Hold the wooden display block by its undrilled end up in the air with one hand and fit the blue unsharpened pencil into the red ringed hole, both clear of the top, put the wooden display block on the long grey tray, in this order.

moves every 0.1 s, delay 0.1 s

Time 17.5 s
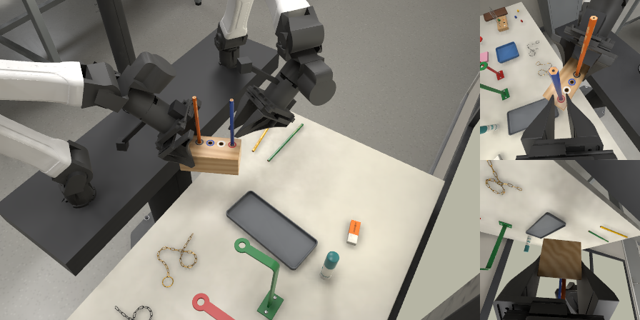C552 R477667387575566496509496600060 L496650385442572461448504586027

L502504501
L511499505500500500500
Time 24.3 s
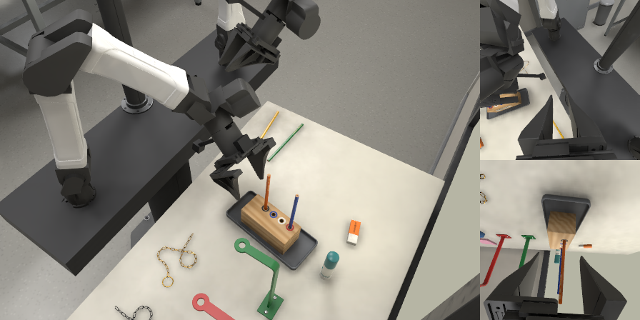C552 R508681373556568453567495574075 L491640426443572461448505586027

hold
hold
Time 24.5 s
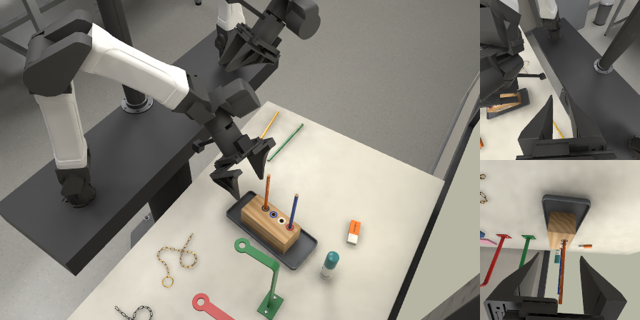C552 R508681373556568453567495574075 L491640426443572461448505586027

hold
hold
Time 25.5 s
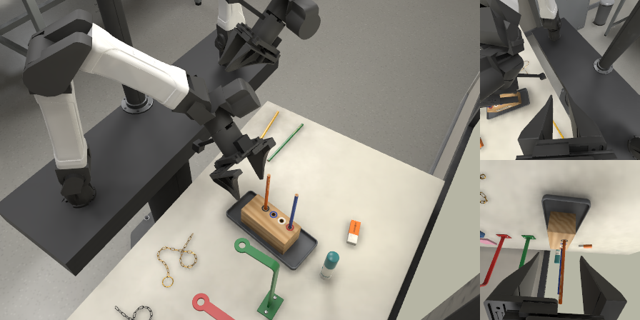C552 R508681373556568453567495574075 L491640426443572461448505586027

hold
hold
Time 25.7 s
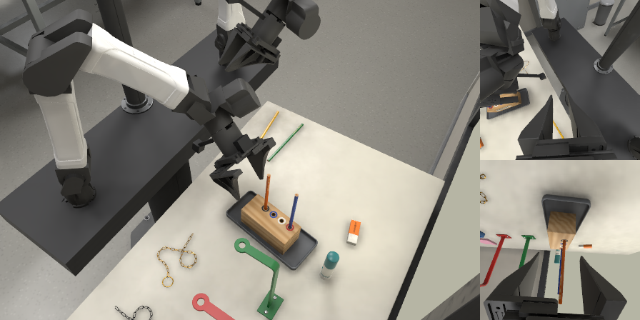C552 R508681373556568453567495574075 L491640426443572461448505586027

done
